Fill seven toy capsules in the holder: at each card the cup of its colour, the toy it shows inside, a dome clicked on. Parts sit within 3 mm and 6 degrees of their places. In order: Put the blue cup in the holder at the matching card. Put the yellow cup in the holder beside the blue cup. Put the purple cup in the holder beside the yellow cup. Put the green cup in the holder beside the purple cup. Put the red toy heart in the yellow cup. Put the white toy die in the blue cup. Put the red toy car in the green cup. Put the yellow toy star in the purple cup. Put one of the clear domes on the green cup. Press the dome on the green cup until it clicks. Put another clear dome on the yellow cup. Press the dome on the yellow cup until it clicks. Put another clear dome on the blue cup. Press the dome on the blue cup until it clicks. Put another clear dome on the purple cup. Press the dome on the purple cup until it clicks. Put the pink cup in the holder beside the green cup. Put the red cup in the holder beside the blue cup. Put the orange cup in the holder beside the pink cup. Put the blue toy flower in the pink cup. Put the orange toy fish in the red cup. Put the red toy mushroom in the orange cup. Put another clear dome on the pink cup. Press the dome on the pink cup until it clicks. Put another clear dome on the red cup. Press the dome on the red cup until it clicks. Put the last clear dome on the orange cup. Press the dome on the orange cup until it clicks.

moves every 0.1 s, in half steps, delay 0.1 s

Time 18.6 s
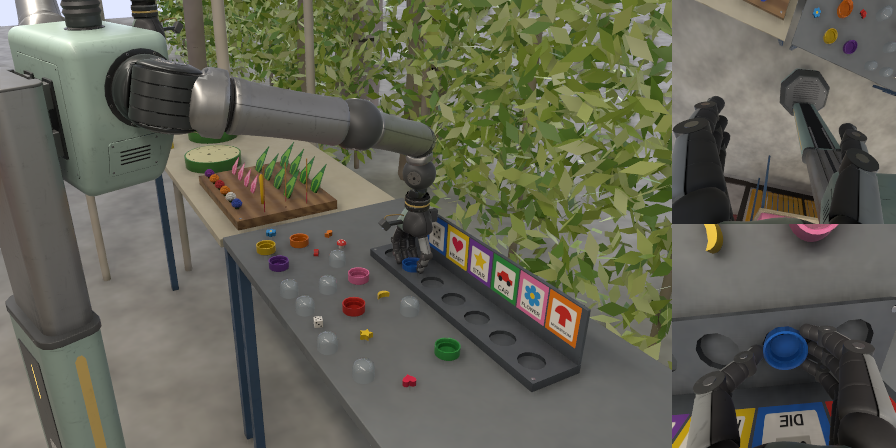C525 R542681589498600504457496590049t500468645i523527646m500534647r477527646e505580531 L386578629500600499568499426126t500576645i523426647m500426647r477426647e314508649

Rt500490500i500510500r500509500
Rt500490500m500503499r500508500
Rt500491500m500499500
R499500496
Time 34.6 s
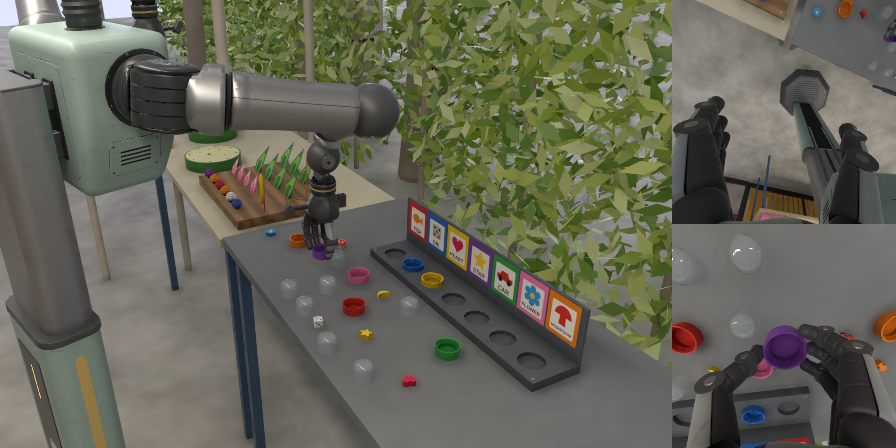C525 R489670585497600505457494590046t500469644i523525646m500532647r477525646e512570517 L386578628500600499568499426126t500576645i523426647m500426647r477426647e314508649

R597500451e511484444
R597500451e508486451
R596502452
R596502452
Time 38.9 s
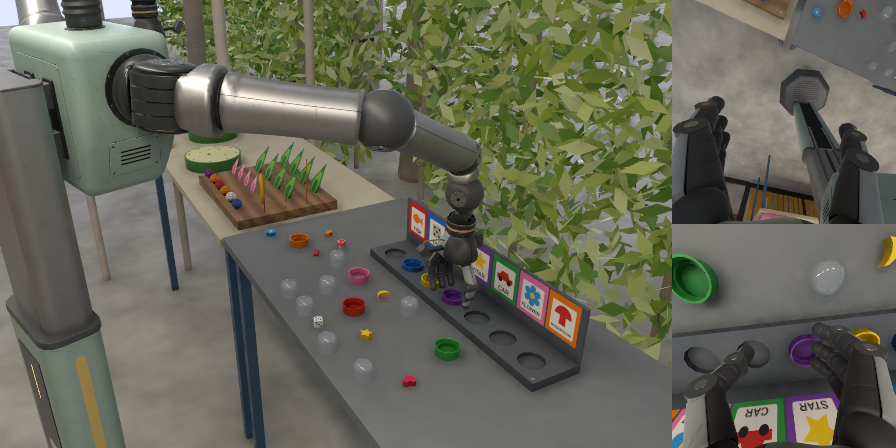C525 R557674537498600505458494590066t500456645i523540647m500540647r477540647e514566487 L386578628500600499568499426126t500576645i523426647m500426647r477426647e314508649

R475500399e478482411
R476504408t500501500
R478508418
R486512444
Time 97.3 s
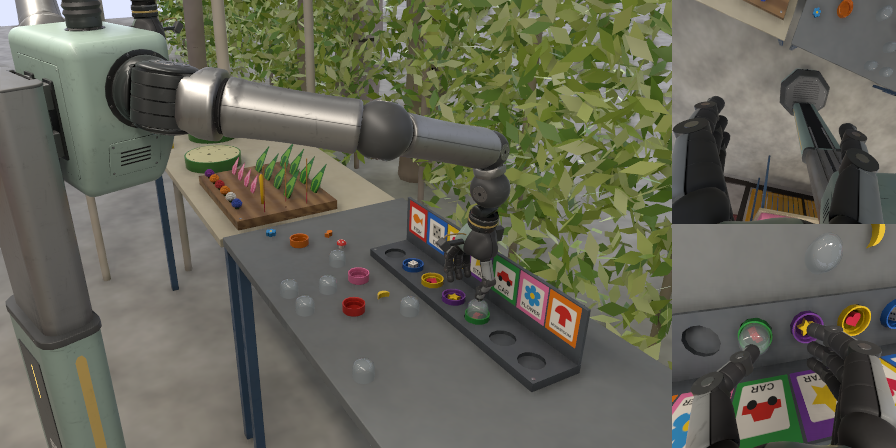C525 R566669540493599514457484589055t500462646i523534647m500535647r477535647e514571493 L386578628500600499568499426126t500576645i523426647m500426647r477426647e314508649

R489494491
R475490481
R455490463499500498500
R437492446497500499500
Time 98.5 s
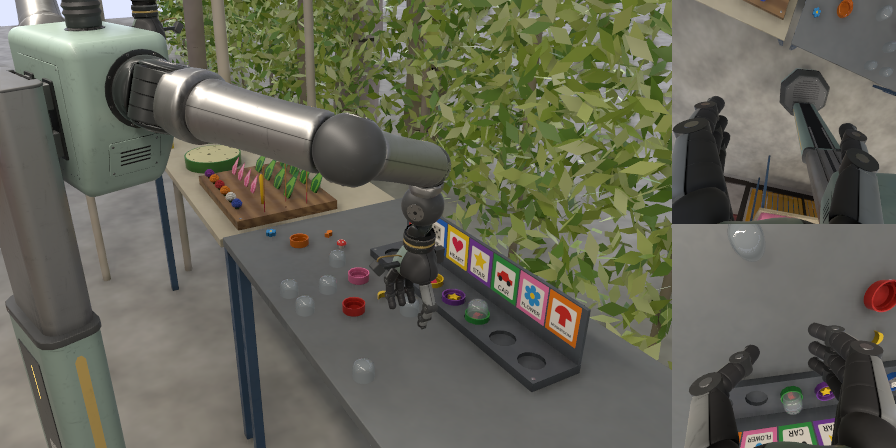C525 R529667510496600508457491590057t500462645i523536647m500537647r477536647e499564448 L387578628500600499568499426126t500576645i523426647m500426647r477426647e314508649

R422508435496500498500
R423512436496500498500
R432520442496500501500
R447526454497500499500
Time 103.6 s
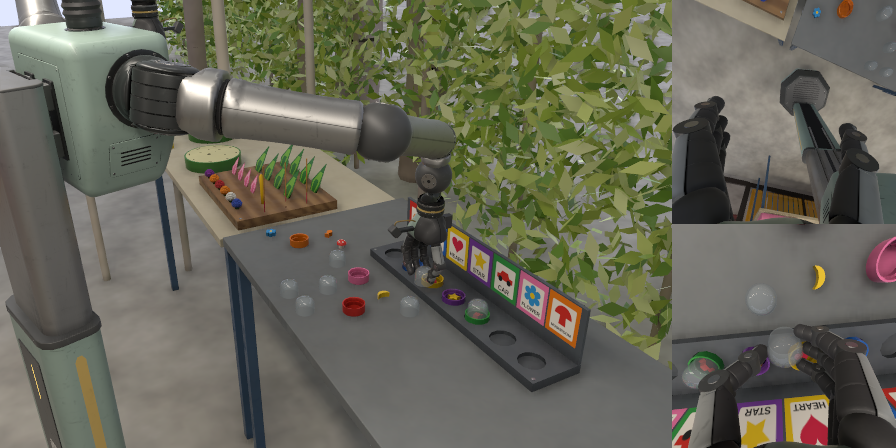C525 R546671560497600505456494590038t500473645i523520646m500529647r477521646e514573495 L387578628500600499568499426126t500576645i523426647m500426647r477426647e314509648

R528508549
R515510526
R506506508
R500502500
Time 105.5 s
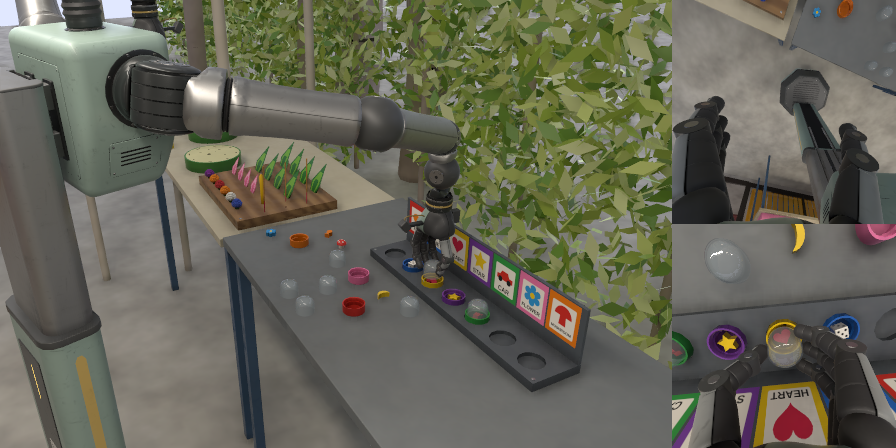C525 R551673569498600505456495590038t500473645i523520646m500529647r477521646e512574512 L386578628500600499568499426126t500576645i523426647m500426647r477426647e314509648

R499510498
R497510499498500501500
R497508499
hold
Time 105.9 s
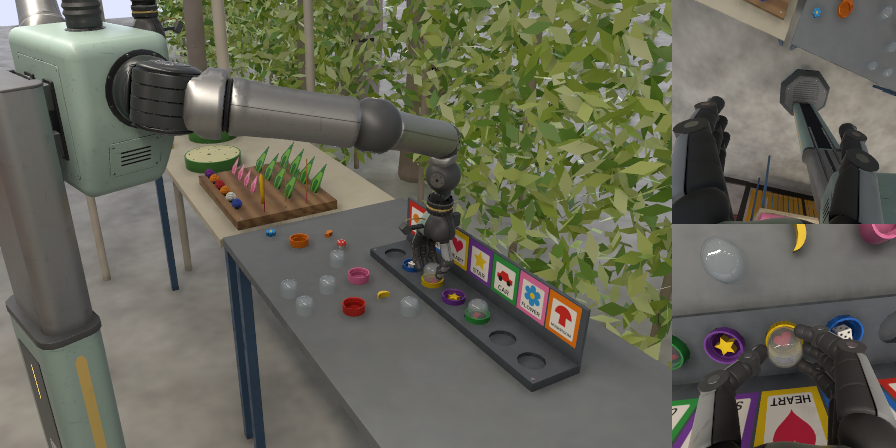C525 R551675569496600504456494590038t500473645i523520646m500529647r477521646e512575513 L386578628500600499568499426126t500576645i523426647m500426647r477426647e314509648

R499500498
hold
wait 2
R499498498500502500500t500503500m500495499
R499498498500504500500t500499500m500499500
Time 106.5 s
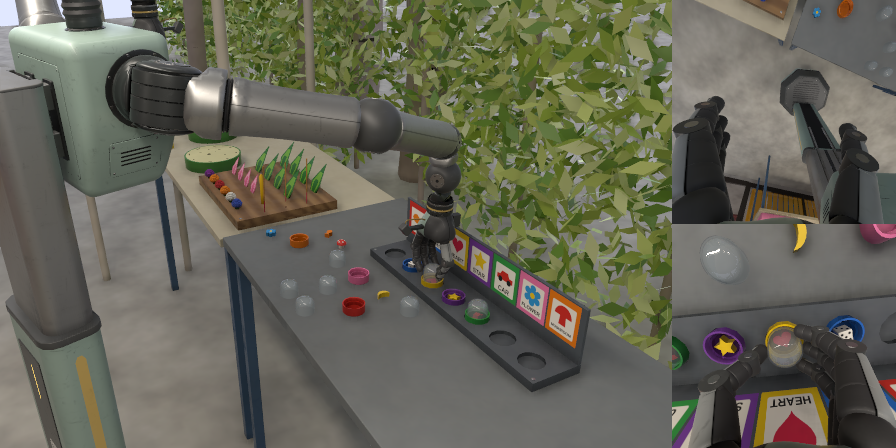C525 R551675569496600504456494590038t500473645i523520646m500529647r477521646e512575513 L386578628500600499568499426126t500576645i523426647m500426647r477426647e314509648

Ri500501500m500501500r500501500
Rm500501500
Rt500499500i500502500m500501500r500502500
Ri500502500m500501500r500502500
Rt500495500i500506500m500505500r500506500
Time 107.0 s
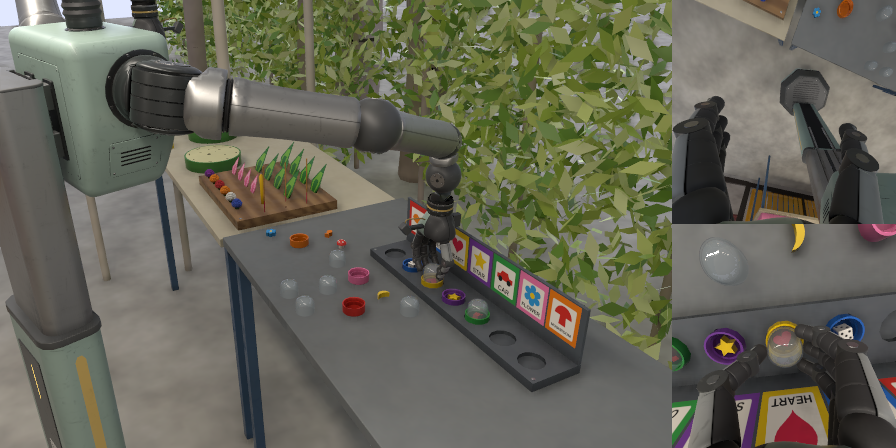C525 R551675569496600504458494591042t500471645i523521646m500530648r477523646e512575513 L386578628500600499568499426126t500576645i523426647m500426647r477426647e314509648

R497498499502500499500t500492499i500512500m500507499r500511500
R498480501506500501500t500493499i500512500m500506499
R498464504507500503500t500496500m500502499
R490466521511498505500m500499499r500503500
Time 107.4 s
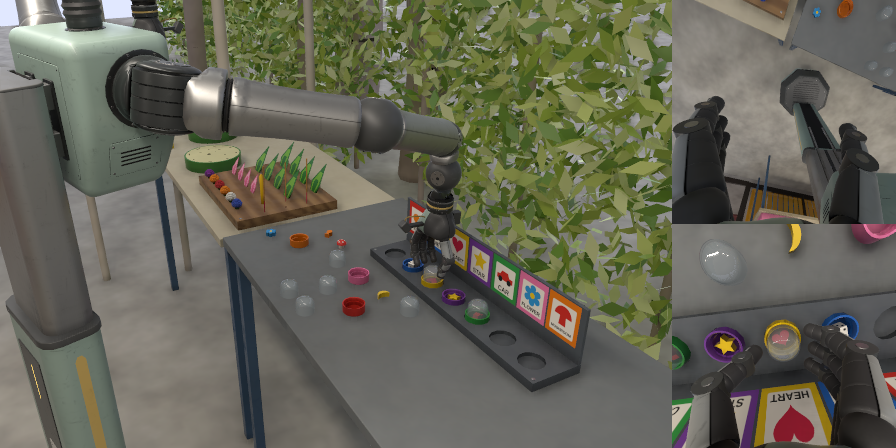C525 R551672570496600507458492590054t500465645i523532646m500536647r477532646e512575512 L386578628500600499568499426126t500576645i523426647m500426647r477426647e314509648

R479480541512498504500m500498500
R481490537509498503500
R487498523507500503500
R493502512
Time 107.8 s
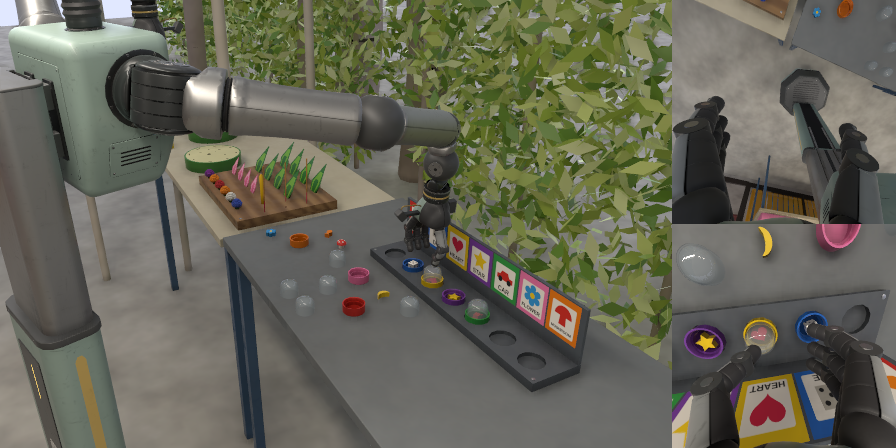C525 R548668577493599514457485589054t500464645i523535646m500535647r477534646e512573511 L386578629500600499568499426126t500576645i523426647m500426647r477426647e314509648

hold
hold
hold
R498514497
R498526497
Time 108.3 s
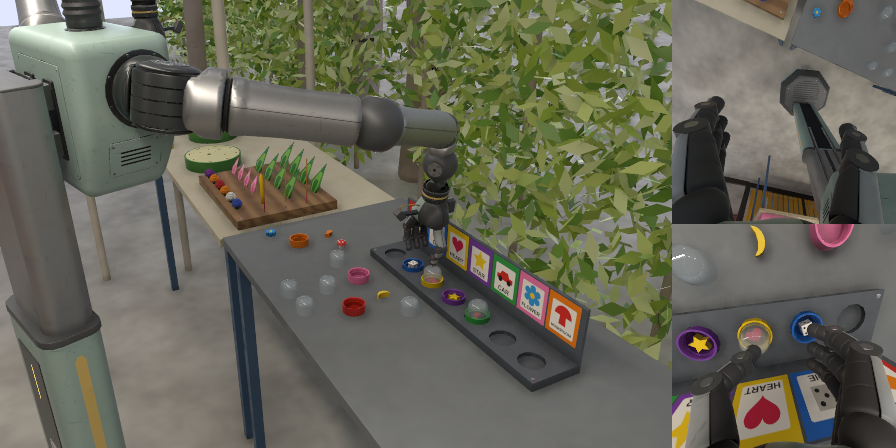C525 R548669578493599515457483589053t500464645i523535646m500535647r477534646e512574511 L386578628500600499568499426126t500576645i523426647m500426647r477426647e314509649

R498530497
R496536498
R496536498t500497501
R497530499t500496502
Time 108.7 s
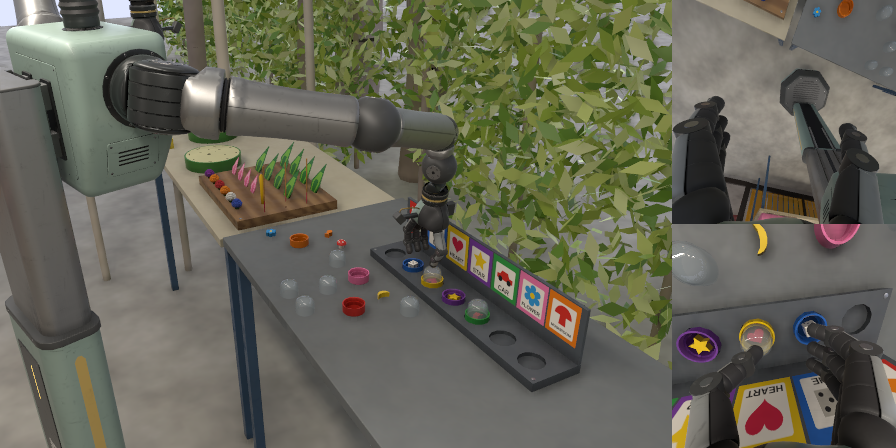C525 R548670577494599514458485589050t500467643i523535646m500535647r477534646e512575512 L386578628500600499568499426126t500576645i523426647m500426647r477426647e315508649

R496510501t500495503
R496488501505498504500t500494503
R497486499t500495503
Rt500498501
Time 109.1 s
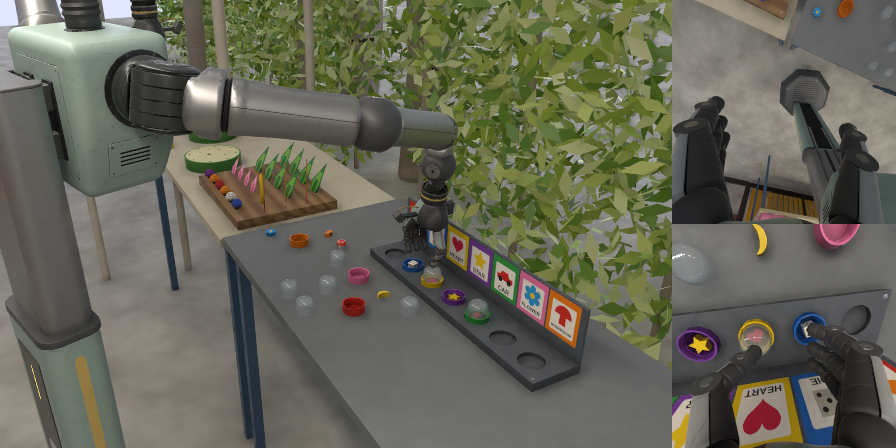C525 R548670578494599513457485589053t500464645i523535646m500535647r477534646e512574512 L387579629500600499568499426126t500576645i523426647m500426647r477426647e314509649

Rt500501500
Rt500502499
R499498498t500500499i500502500m500502500r500503500
R488494493
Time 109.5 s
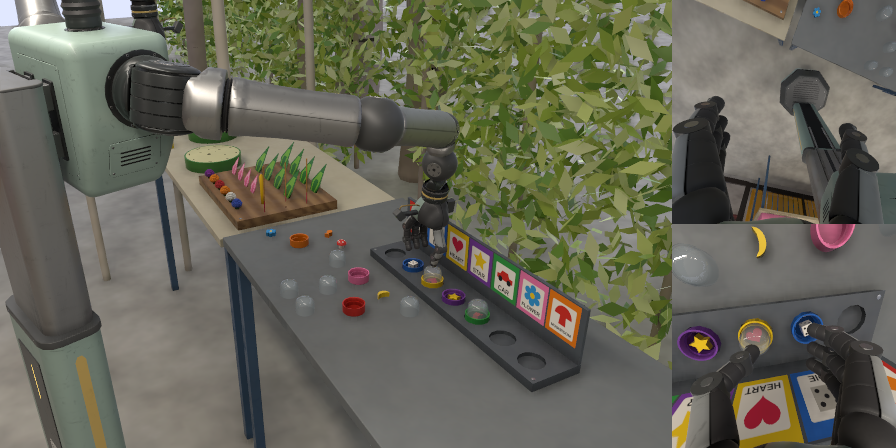C525 R548669578493599515457484589055t500462646i523535646m500535647r477534646e512574511 L386578628500600499568499426126t500576645i523426647m500426647r477426647e314509648

R472490487
R447490475497500499500
R425492468e506492441
R413494465496500498500
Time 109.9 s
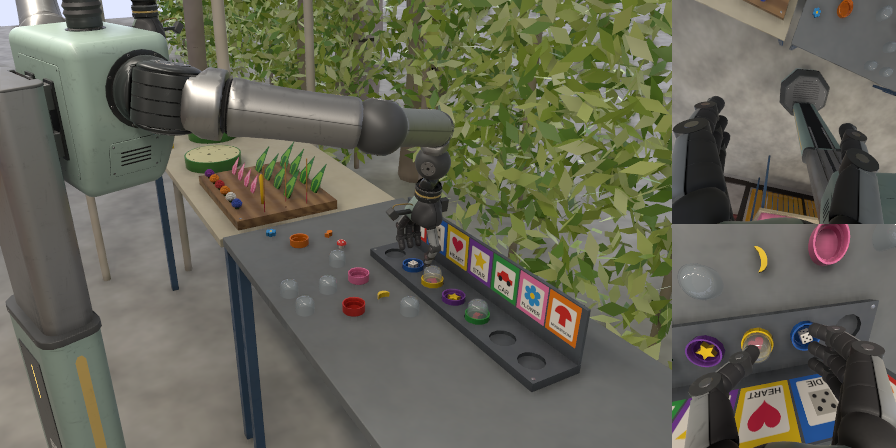C525 R541667575493599514457485589057t500462645i523536646m500536647r477536646e513573504 L387578628500600499568499426126t500576645i523426647m500426647r477426647e314509649

R409496463
R405500460497500499500
R405498460496500498500
R404498461
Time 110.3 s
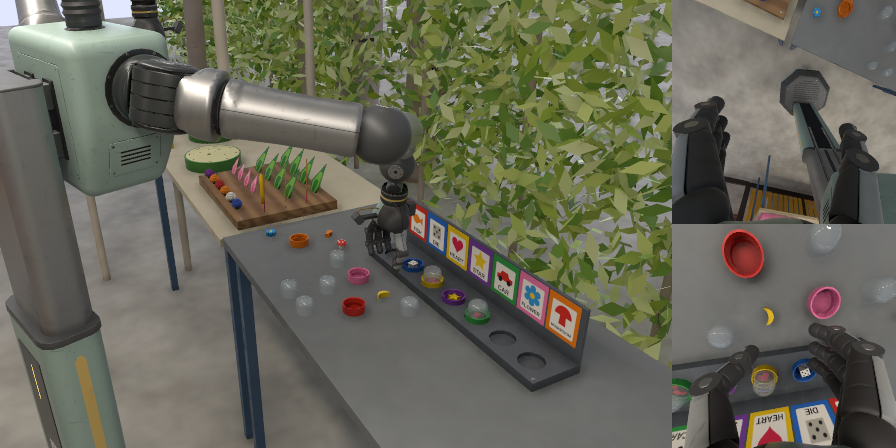C525 R522666567495599512457487589057t500462645i523536646m500536647r477536646e513573490 L386578628500600499568499426126t500576645i523426647m500426647r477426647e314508649

R404500461496498501500
R408502461494500499500e498500482
R408504461494500499500
R406506462
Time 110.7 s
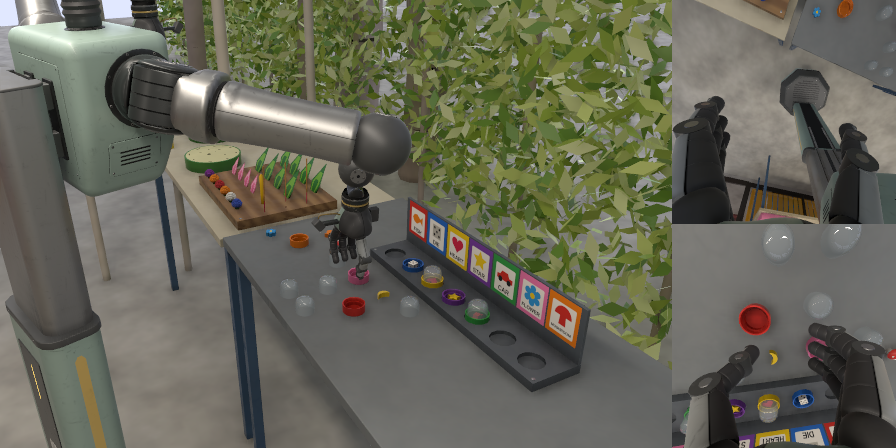C525 R501667558497600508457491590057t500462645i523536646m500536647r477536646e512574483 L386578628500600499568499426126t500576645i523426647m500426647r477426647e314508649

R409512463497500499500
R421520466496500498500
R436526473
R457528483497500499500
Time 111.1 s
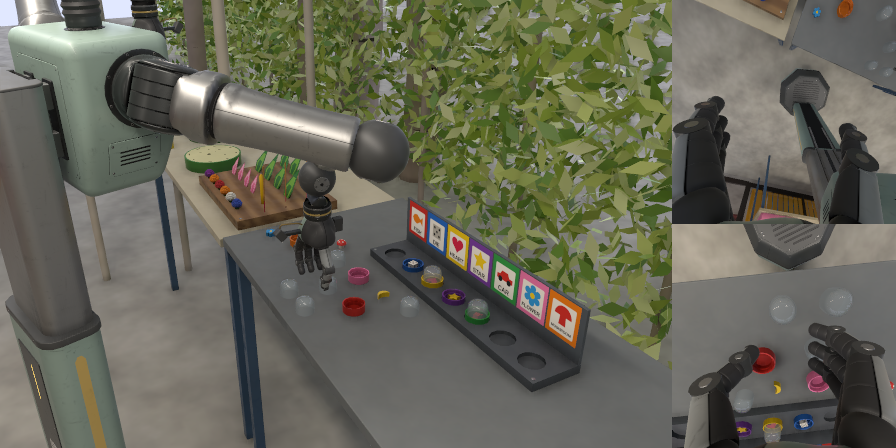C525 R482669550498600506457494590057t500462645i523536646m500536647r477536646e511577483 L386578628500600499568499426126t500576645i523426647m500426647r477426647e314508649

R479524490
R495514496
hold
R499500498
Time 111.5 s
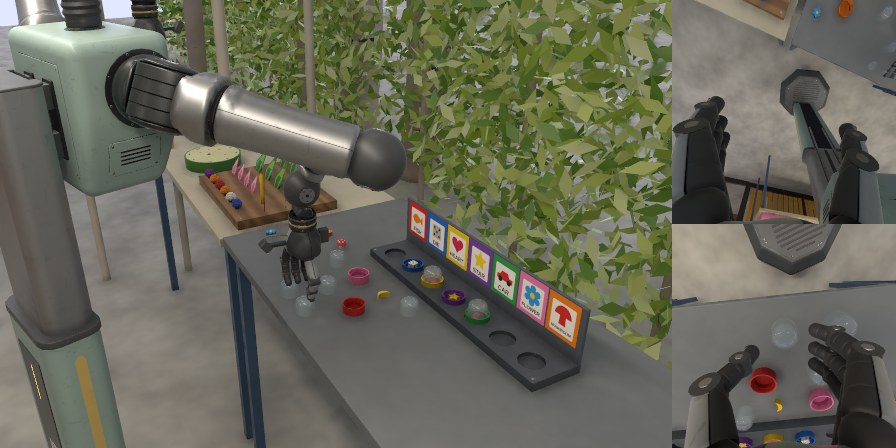C525 R477674548498600504457495590057t500462645i523536646m500536647r477536646e510581484 L386578628500600499568499426126t500576645i523426647m500426647r477426647e314508649

hold
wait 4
R498512501
R498524504
R497534502e498512511
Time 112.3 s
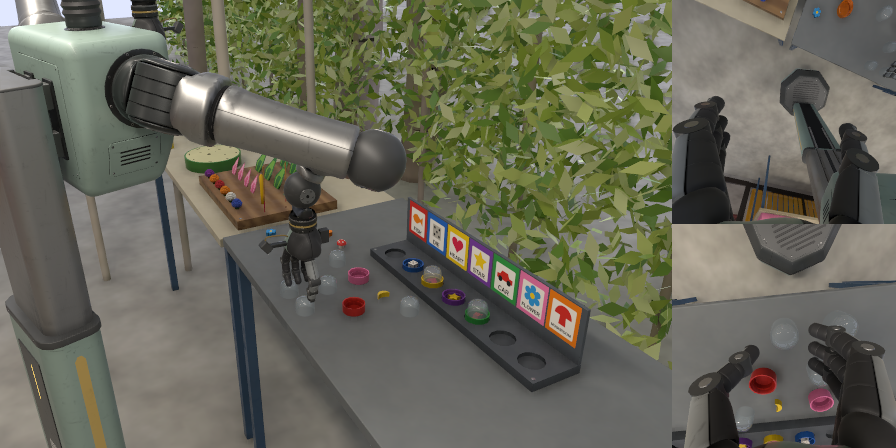C525 R477675548498600504457495590057t500462645i523536646m500536647r477536646e510581484 L386578628500600499568499426126t500576645i523426647m500426647r477426647e314508649

R497540499t500502500i500498500m500498500r500499500
R499532498500498500500t500505500i500495500m500495500r500495500
R498522497t500509500i500492500m500491500r500492500
R499510498t500511500i500489500m500489500r500489500
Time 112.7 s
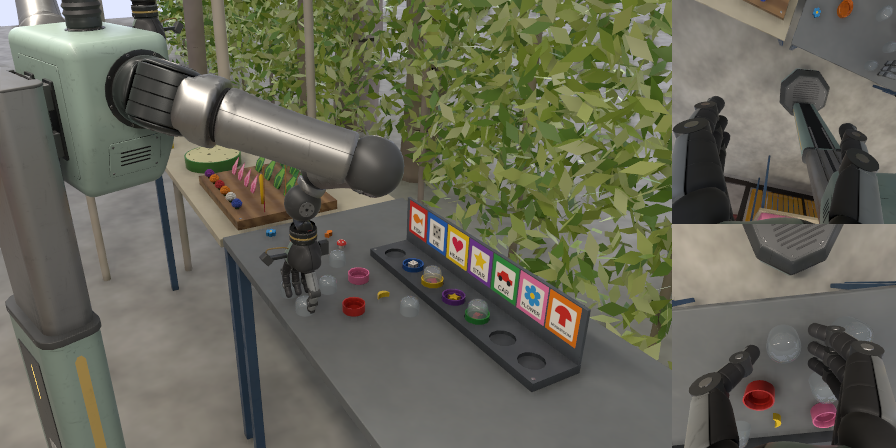C525 R476683549498600504456495590054t500463645i523535646m500535647r477535646e510584486 L386578628500600499568499426126t500576645i523426647m500426647r477426647e314509649

R499504498t500512500i500488500m500488500r500489500
Rt500512500i500489500m500489500r500489500
Rt500502499i500502500m500499499r500502500
Rt500504498i500503500m500497498r500503500
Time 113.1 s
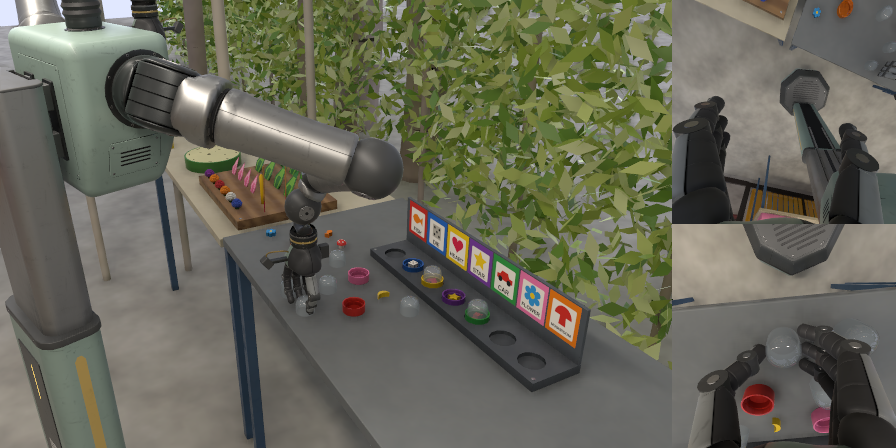C525 R476684549498600504456495590038t500471646i523522646m500527648r477523646e510585486 L386578628500600499568499426126t500576645i523426647m500426647r477426647e314509649

Rt500504498m500495498
R499498498t500508498i500498499m500492498r500498499
R499484498
R501466502t500507499
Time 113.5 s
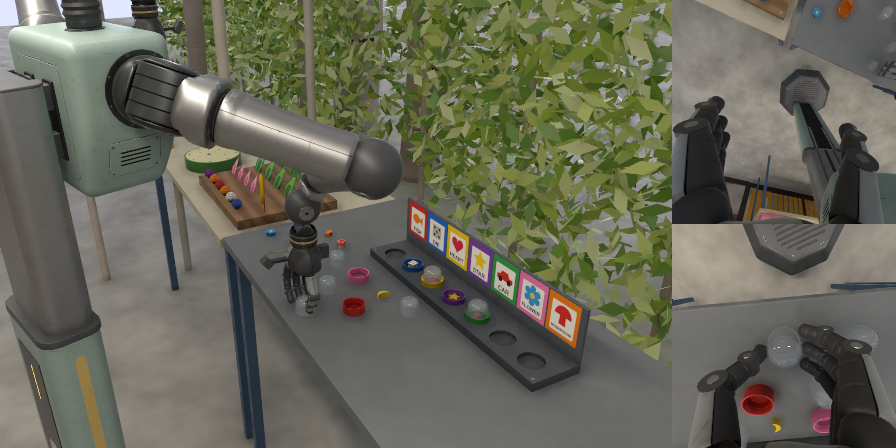C525 R476684549498600504456495590039t500472645i523525646m500528647r477525646e510585485 L387578628500600499568499426126t500576645i523426647m500426647r477426647e314509649

R511446509t500506499m500491499
R526430516e514452507
R546434529e517440515
R566448540e516438523
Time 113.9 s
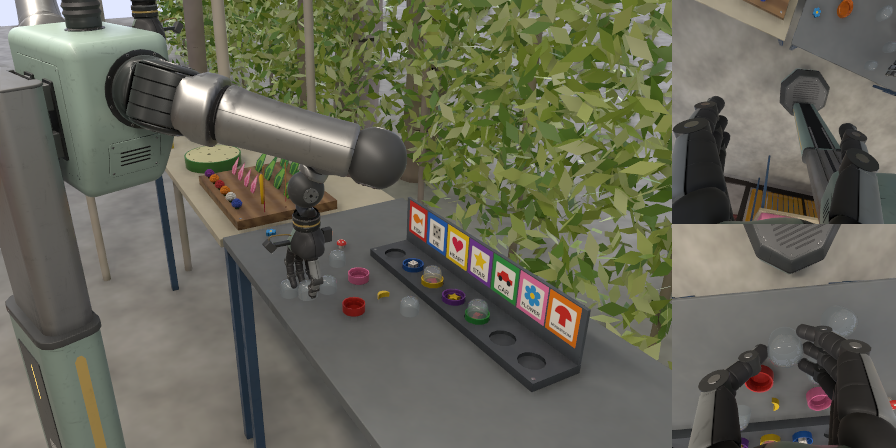C525 R479673551498600504456495590038t500473645i523523646m500529647r477523645e511579486 L386578628500600499568499426126t500576645i523426647m500426647r477426647e314508649

R578468546e512450528
R584482549
R585494551
R585498551
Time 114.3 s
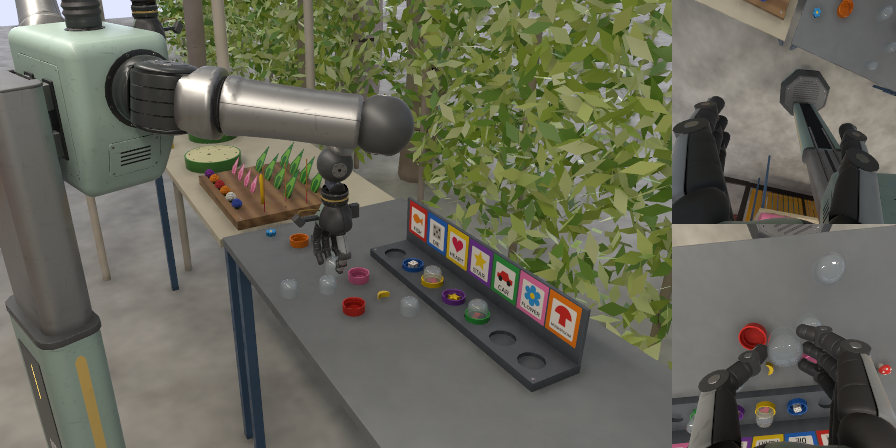C525 R496664561498600504456495590038t500473645i523523646m500528648r477523645e514568491 L386578628500600499568499426126t500576645i523426647m500426647r477426647e314509649

R583500550502502499500
R585502551
R584504549e498494554
R585506551e495494564
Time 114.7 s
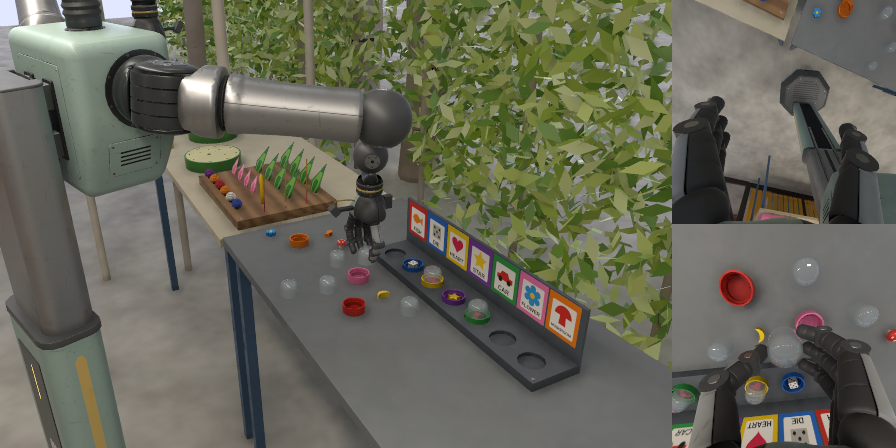C525 R515664572498600504457495590038t500473645i523523646m500528648r477523645e514568501 L386578628500600499568499426126t500576645i523426647m500426647r477426647e314509649

R584510549e490502567
R581516549502500499500e486508575
R571526541
R556530532
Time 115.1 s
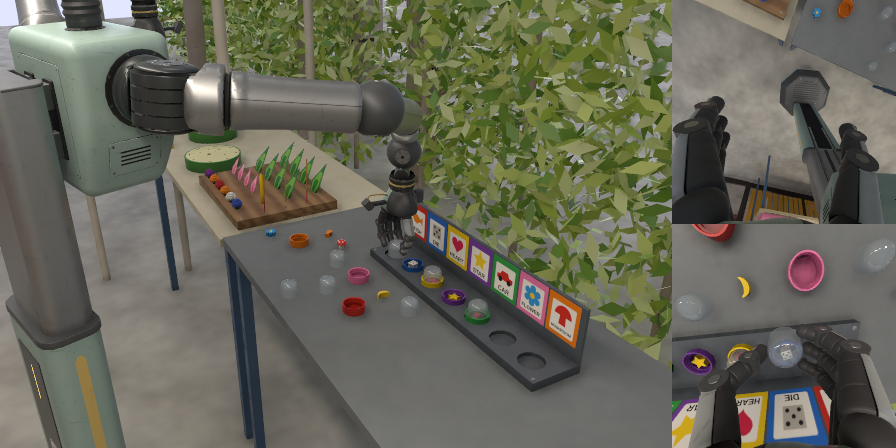C525 R534666583497600505457495590038t500473645i523523646m500528648r477523645e512568516 L386578628500600499568499426126t500576645i523426647m500426647r477426647e314508649

R534530518
R514522507
R503512498
hold
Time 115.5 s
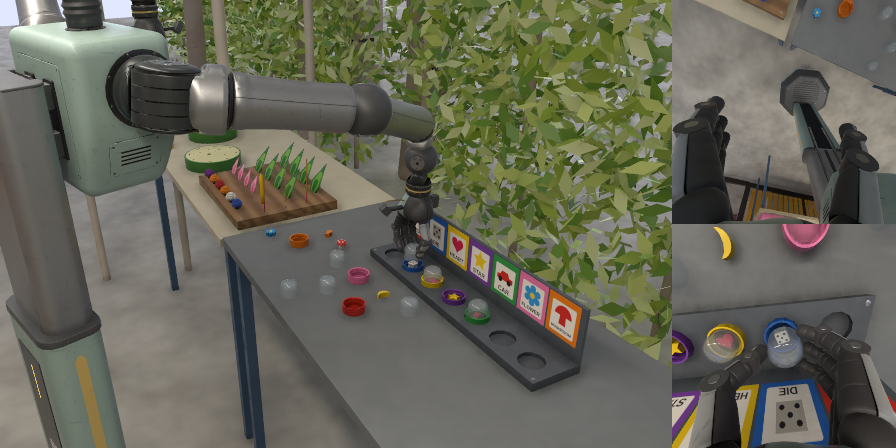C525 R542672589497600505457494590038t500473645i523523646m500528648r477523645e508572527 L386578629500600499568499426126t500576645i523426647m500426647r477426647e314509649

R499500498500500500500
hold
hold
hold
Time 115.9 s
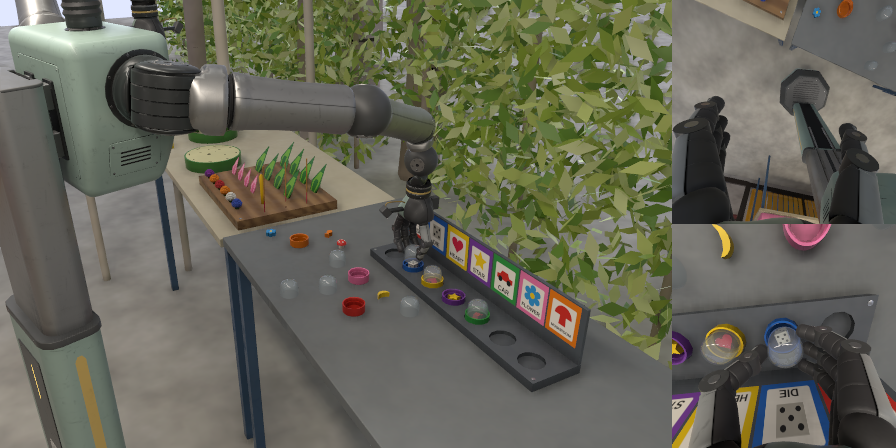C525 R542673589497600505457494590038t500473645i523523646m500528648r477523645e508572527 L386578628500600499568499426126t500576645i523426647m500426647r477426647e314509649

hold
hold
R499506496
R498510494499500503500
R499512496
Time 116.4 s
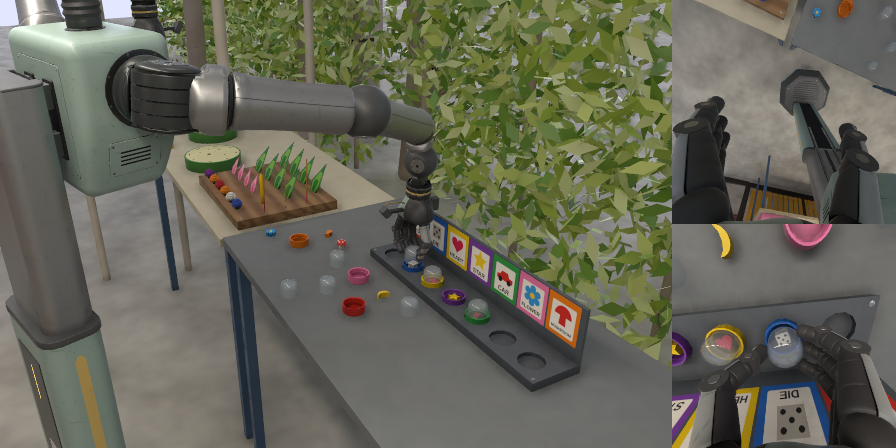C525 R542674588497600505457494590038t500473645i523523646m500528648r477523645e508573527 L386578628500600499568499426126t500576645i523426647m500426647r477426647e314509649

R499510498
R499508498
Rm500490497
R499500498
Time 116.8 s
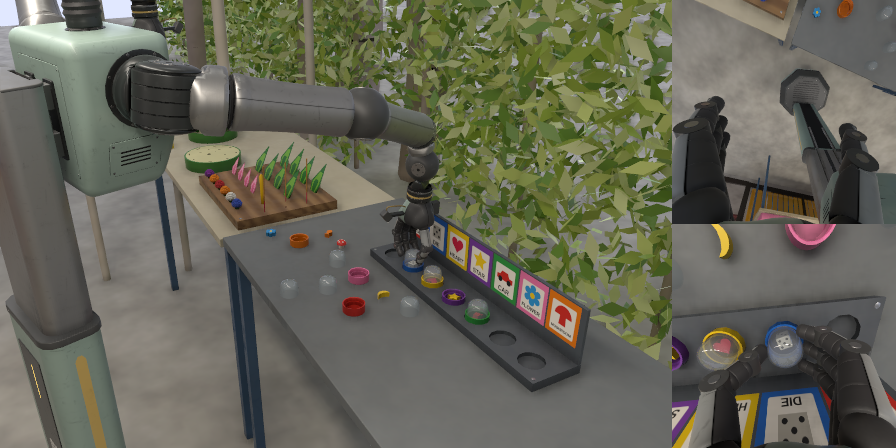C525 R542675588496600505457494590038t500473645i523523646m500528648r477523645e507574529 L386578628500600499568499426126t500576645i523426647m500426647r477426647e314509649

hold
Rt500504499m500493498
R499500498500502500500t500501500m500498500
Rt500499500m500500501
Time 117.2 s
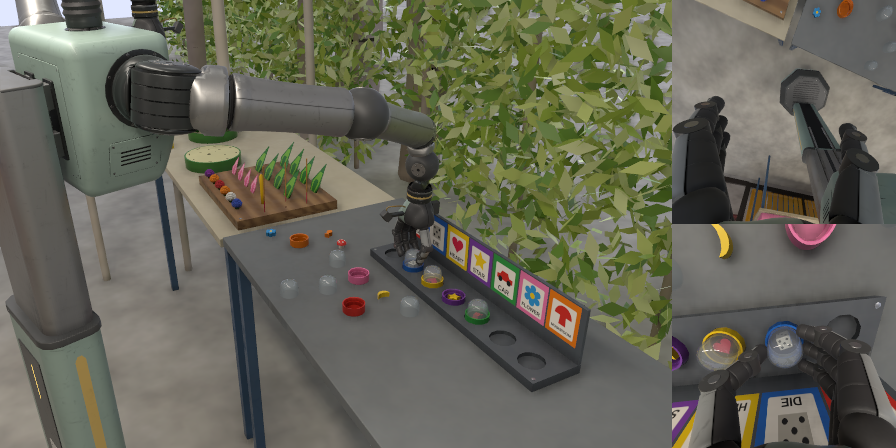C525 R542675588496600505457494590038t500473645i523523646m500528647r477523645e507574529 L386578628500600499568499426126t500576645i523426647m500426647r477426647e314509649

R499500498500502500500i500501500m500501500r500501500
Rt500499500i500502500r500502500
Rt500499500m500501500
Rt500497500i500504500m500503500r500504500
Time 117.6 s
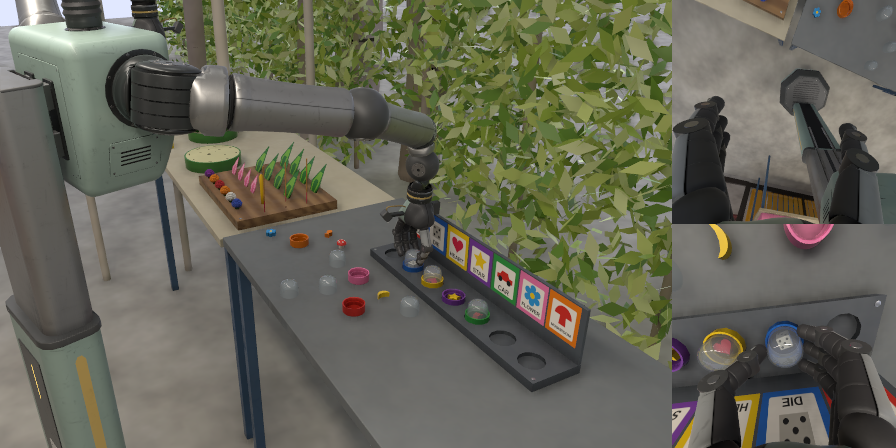C525 R542676588496600505458494591041t500471645i523524646m500530647r477524645e507574529 L386578628500600499568499426126t500576645i523426647m500426647r477426647e314509649

Rt500493499i500508500m500506499r500507500
R499496498502500499500t500493500i500509501r500508501
R499480498506500501500m500503500r500507501
R497464502509500503500i500504501
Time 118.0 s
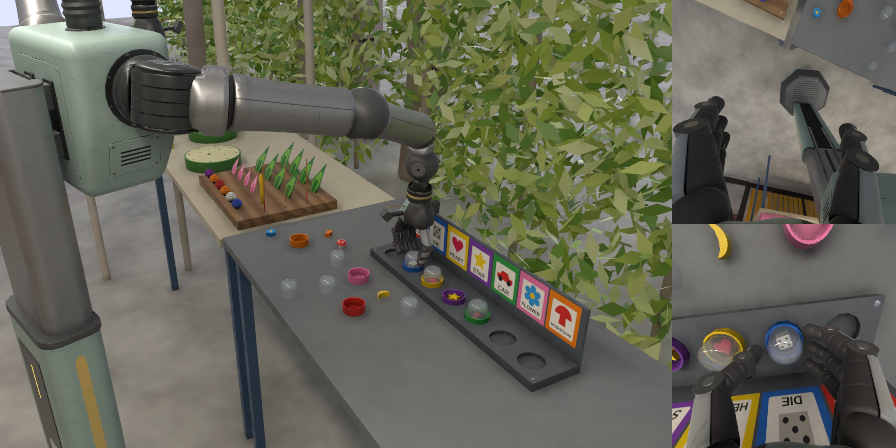C525 R542675588496600505458494590052t500466645i523531646m500535647r477531646e508574528 L386578629500600499568499426126t500576645i523426647m500426647r477426647e314509649

R487466521511498505500i500502500m500499500
R480476538511498505500
R481490540509498503500i500501500
R486498526506500501500
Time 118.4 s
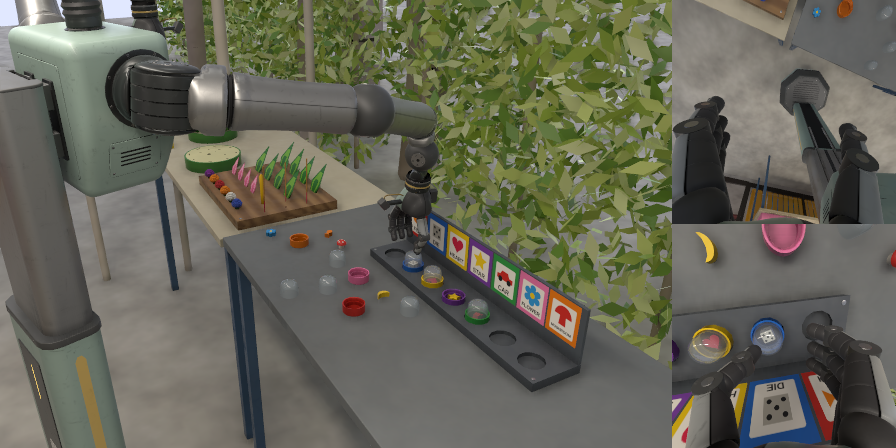C525 R540668594493599513457485589053t500464645i523534646m500535647r477534646e509572525 L386578628500600499568499426126t500576645i523426647m500426647r477426647e314509649

R492502510503500501500
hold
hold
hold
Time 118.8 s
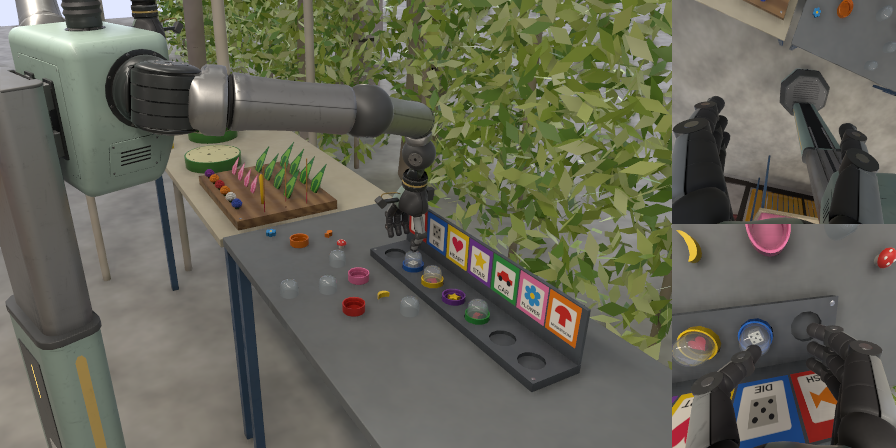C525 R538669596493599515457483589053t500464645i523534647m500535647r477534646e509572526 L386578628500600499568499426126t500576645i523426647m500426647r477426647e314509649

R500512500
R500526500
R497530499
R494536499
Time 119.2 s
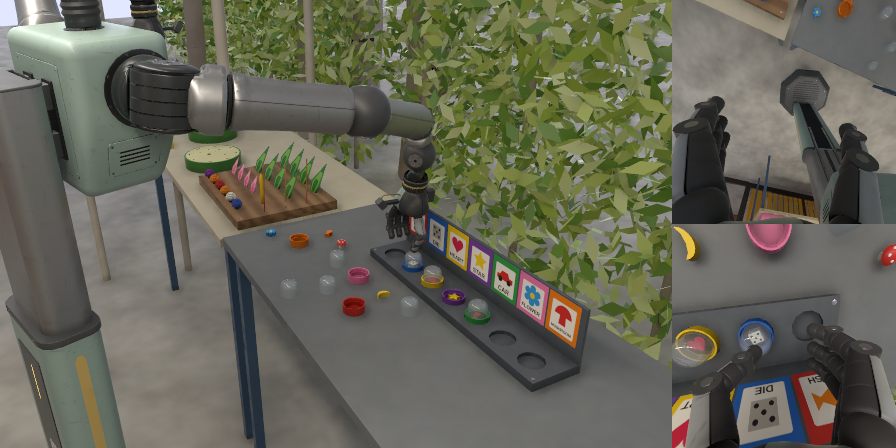C525 R539670596493599514457484589052t500465644i523534647m500535647r477534646e508573527 L386578628500600499568499426126t500576645i523426647m500426647r477426647e314508649

R494536499
R496530501t500497501
R496510501t500497502
R496490501
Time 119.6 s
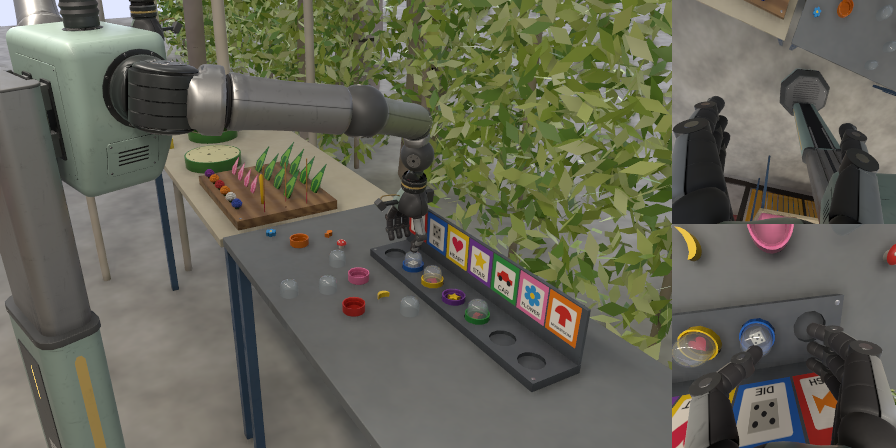C525 R539670596494599513457486589052t500465643i523534647m500535647r477534646e508573529 L386578628500600499568499426126t500576645i523426647m500426647r477426647e315508649

R497486499t500497502
Rt500499501
Rt500501500
hold
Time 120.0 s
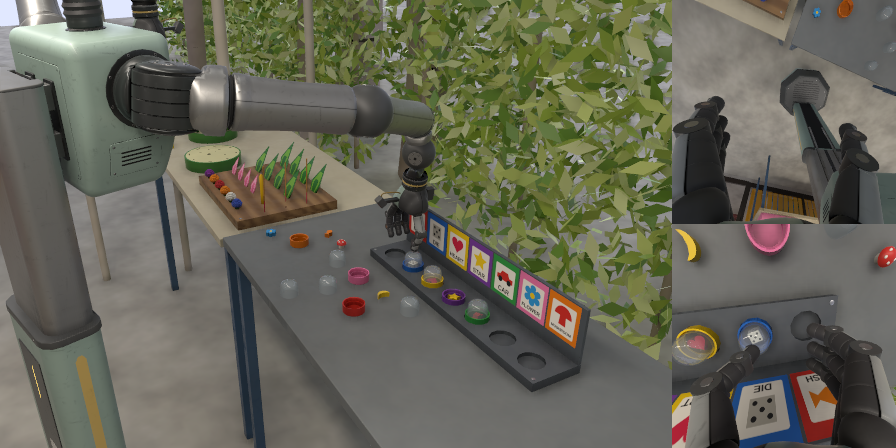C525 R538668597493599514457484589055t500462646i523534647m500535647r477534646e509572527 L386578628500600499568499426126t500576645i523426647m500426647r477426647e314509649

R498500497t500500499i500502500m500502500r500503500
R488496493
R472490487i500502500r500502500
R445490477499500498500t500499500e516488453
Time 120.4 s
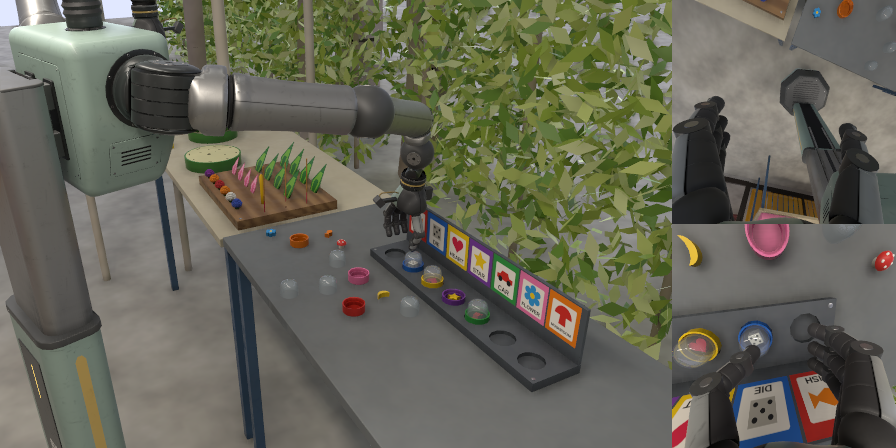C525 R537668596493599515457484589056t500463645i523535647m500536647r477536646e509572525 L387578629500600499568499426126t500576645i523426647m500426647r477426647e314509649

R424492467496500498500
R411494461
R405498460497500499500
R406500462496500498500
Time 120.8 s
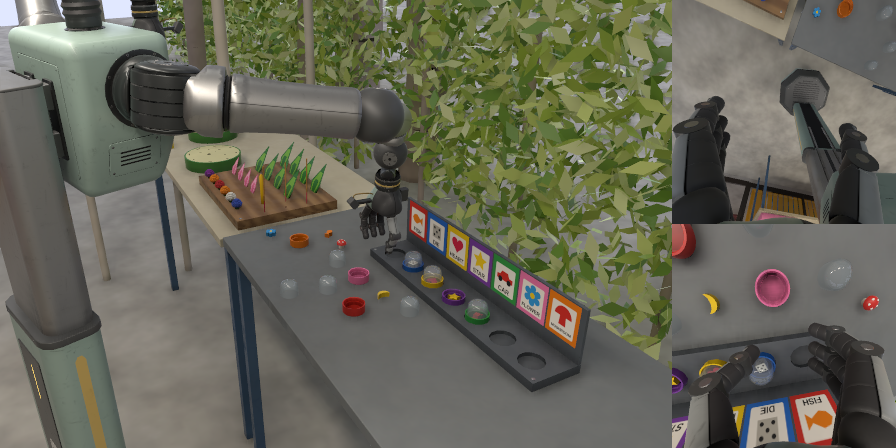C525 R520666589494599513457486589057t500462645i523536647m500536647r477536646e513571513 L386578628500600499568499426126t500576645i523426647m500426647r477426647e314509649

R405500460494500499500
R405498460496500501500e502502482
R403498460494500499500
R406500462
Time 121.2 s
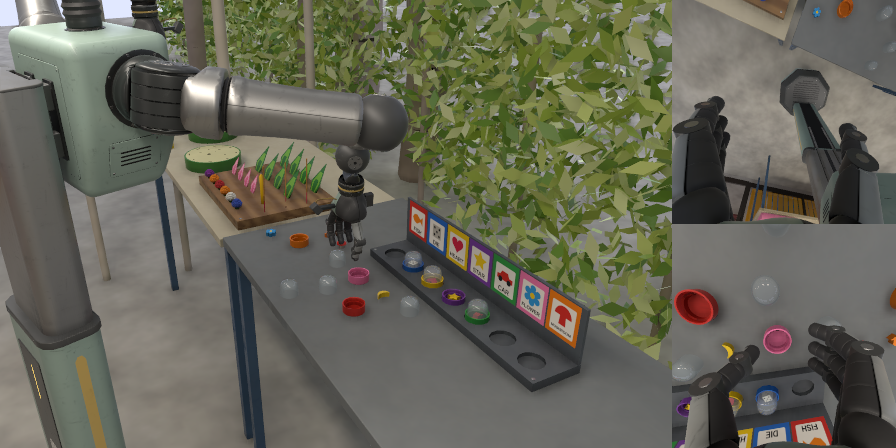C525 R499666580496599510457490590057t500462645i523536647m500536647r477536646e513572506 L386578628500600499568499426126t500576645i523426647m500426647r477426647e314509649

R405504460497498499500
R405508460496498498500e499500513
R406512462494500499500e497496528
R417520467e494504531
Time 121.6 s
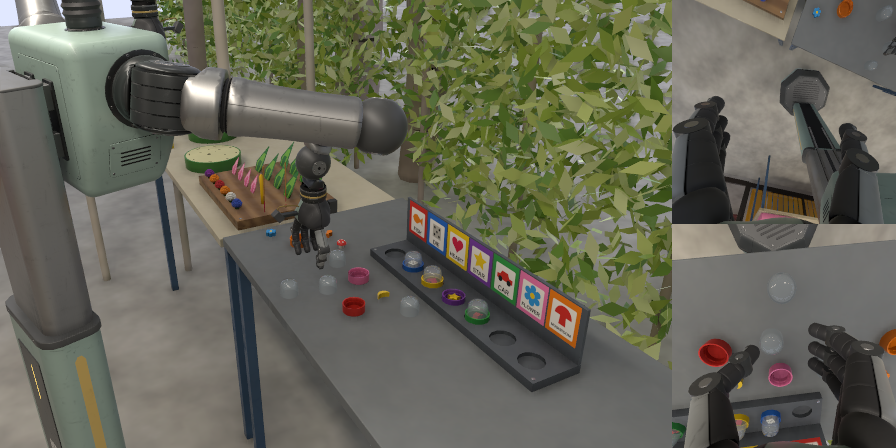C525 R479668572497600507456493590057t500462645i523536647m500536647r477536646e513573506 L387578628500600499568499426126t500576645i523426647m500426647r477426647e314509648

R435528472497500499500e492518524
R460528481497500499500e492524517
R480522489
R492512496
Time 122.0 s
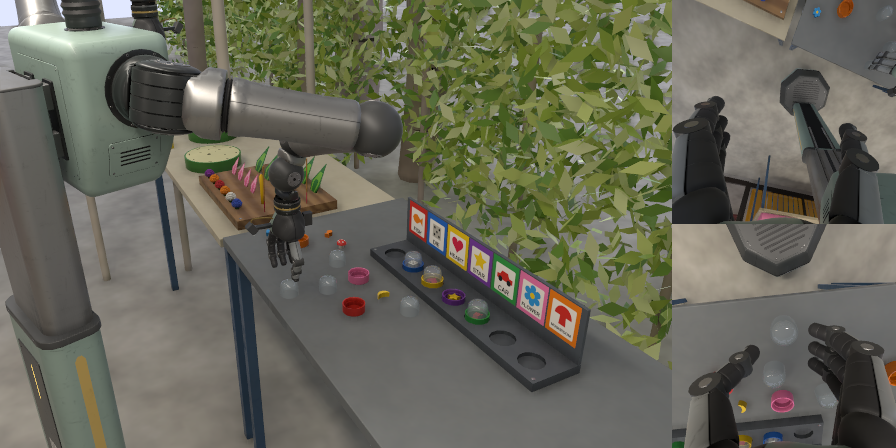C525 R467673567498600504457495590057t500462645i523536647m500536647r477536646e512576511 L386578628500600499568499426126t500576645i523426647m500426647r477426647e314509649

hold
R499502498
hold
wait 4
R501510502
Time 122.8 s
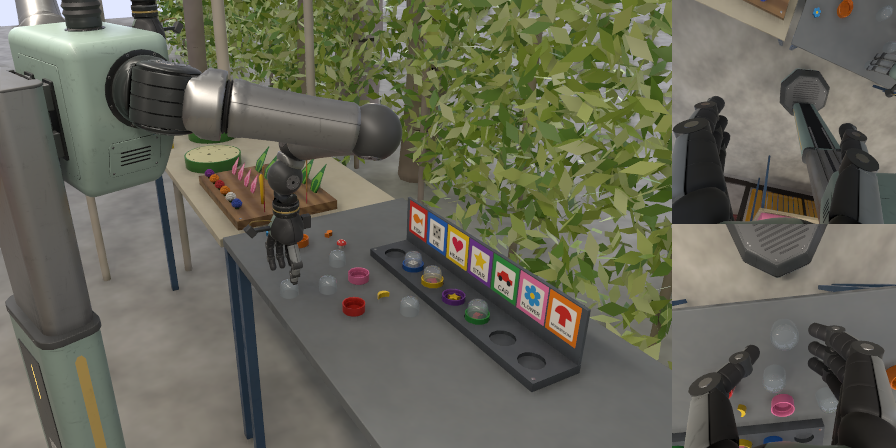C525 R466674567498600504457495590057t500462645i523536647m500536647r477536646e511577511 L386578628500600499568499426126t500576645i523426647m500426647r477426647e314509649

R499522503
R498534501
R500540500t500502500i500498500m500498500r500498500
R499534498t500505500i500495500m500495500r500495500
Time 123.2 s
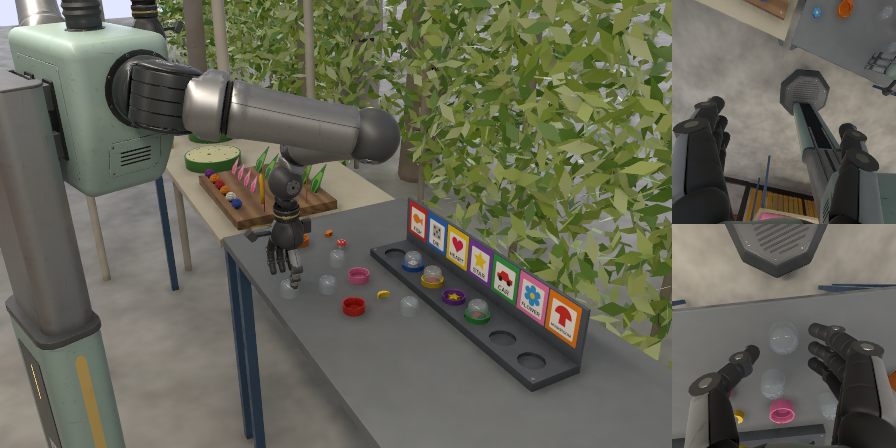C525 R466678567498600504457495590057t500462645i523536647m500536647r477536646e511580512 L386578628500600499568499426126t500576645i523426647m500426647r477426647e314509648

R499522498t500509500i500491500m500491500r500492500
Rt500511500i500489500m500489500r500489500
R499502498t500512500i500488500m500488500r500488500
Rt500512500i500489500m500489500r500489500
